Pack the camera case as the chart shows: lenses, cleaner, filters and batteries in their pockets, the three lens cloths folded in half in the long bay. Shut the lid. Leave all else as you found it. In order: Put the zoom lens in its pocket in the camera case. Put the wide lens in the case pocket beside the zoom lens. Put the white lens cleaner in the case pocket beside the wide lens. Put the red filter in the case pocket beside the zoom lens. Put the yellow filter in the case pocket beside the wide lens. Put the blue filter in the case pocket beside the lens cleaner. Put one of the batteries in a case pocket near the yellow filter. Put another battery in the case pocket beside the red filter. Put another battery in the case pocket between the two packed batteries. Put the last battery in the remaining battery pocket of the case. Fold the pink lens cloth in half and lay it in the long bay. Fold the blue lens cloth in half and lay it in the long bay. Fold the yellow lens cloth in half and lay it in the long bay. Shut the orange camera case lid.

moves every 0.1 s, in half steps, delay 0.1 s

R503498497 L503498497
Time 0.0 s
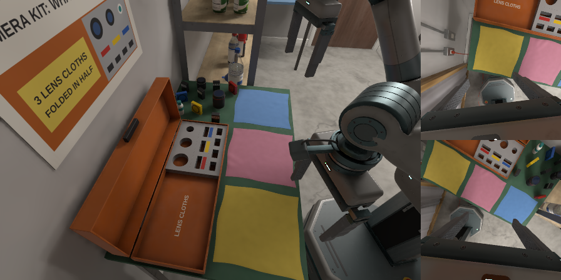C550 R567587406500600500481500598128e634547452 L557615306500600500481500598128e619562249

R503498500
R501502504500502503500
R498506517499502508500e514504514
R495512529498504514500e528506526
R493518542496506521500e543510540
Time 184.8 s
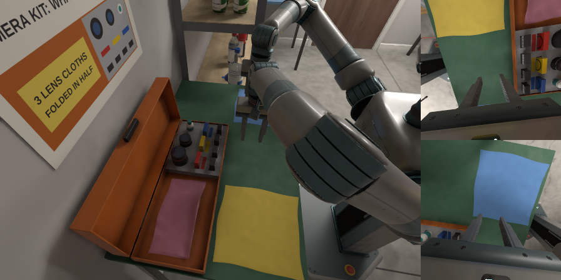C550 R546650438499600498599501485050e598583505 L539650386500600503401500516050e547562300

R547524603503500497500e579548560 L546526602503500500500e503506603
R547524603e581550556 L546526602e506508603
R547526603e582556554 L546526602504500499500e507514602
R546526602e584560550 L547526603
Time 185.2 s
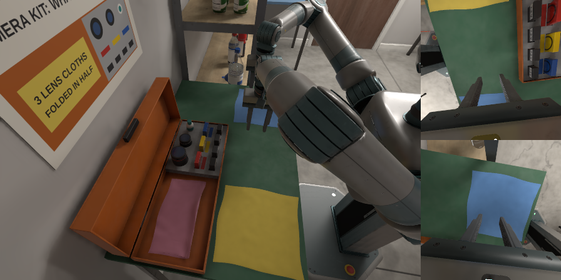C550 R554654455500600499599500485050e611591515 L546655403500600504401500516050e547562316

R546526602503500500500e581562543 L546526602
R545526597e581558537 L543526599503500500500
R540528588504500499500e572556532 L540528588
R535528575 L535530575
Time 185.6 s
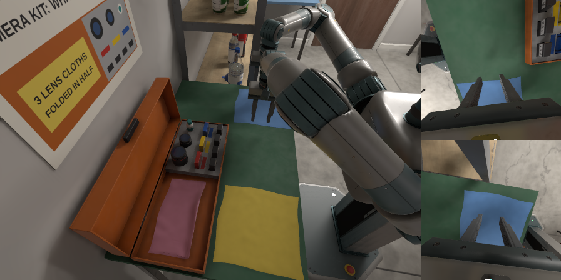C550 R560659472500600500599500485050e625600523 L553659419501600505401500516050e549565333

R527532556 L527534553
R519534536 L518536535
R513538520 L512540518
R509538511 L508538509
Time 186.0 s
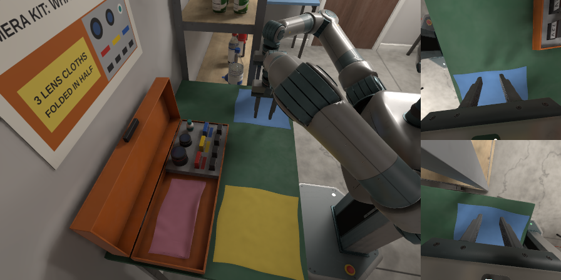C550 R564664481500600501599500485050e634608527 L557665428501600505401500516050e551568344

R508536507 L507536505
R507532505 L505532503
R504524502 L504524502
R503516500 L504516502
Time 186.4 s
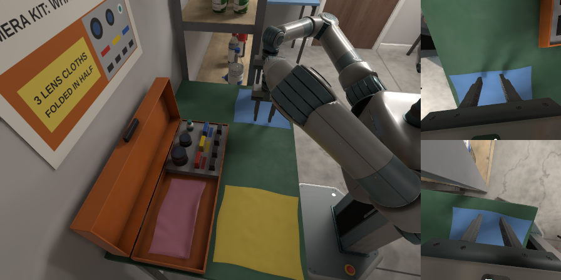C550 R565670483500600501599500485050e636611527 L557671430501600505401500516050e551571347

R502508499 L504508499
L503504497
hold
hold
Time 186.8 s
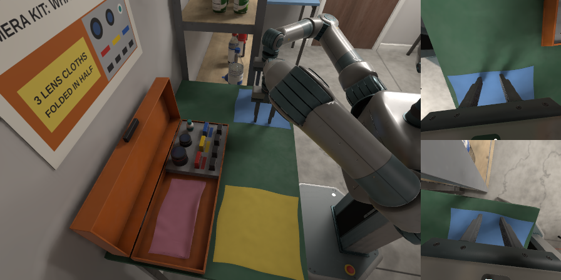C550 R566672483500600501599500485050e636613528 L558673430501600506401500516050e550572347

hold
hold
hold
R502496496 L500498497
R501496494 L501498494
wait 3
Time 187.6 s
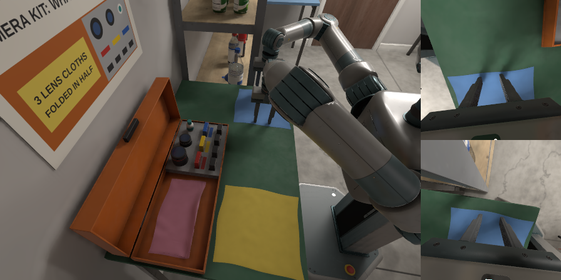C550 R565672482500600501599500485050e636612528 L558673429501600506401500516050e550572347

hold
R503500497 L502500499
R506502498 L502502499
R506504498 L502506499
R506506498 L502506499
R503506497 L502508499
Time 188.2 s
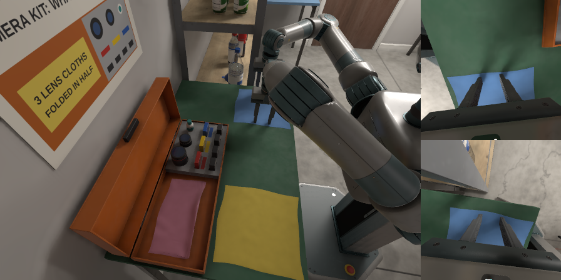C550 R566673482500600501599500485050e636613528 L558673429501600506401500516050e550572347

R503506497
R502506499
R502506499 L502506499
L502504499
hold
R502504499
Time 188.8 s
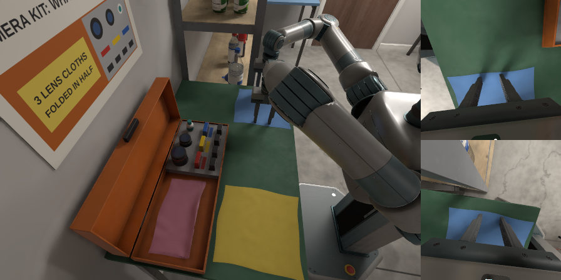C550 R566673482500600501599500485050e636613528 L557673429501600505401500516050e550573347

L502506499
R502504499500500500493 L502506499501500502493
L502504499
R502502499500500500493
L499504498500500500493
R502504499500500500493
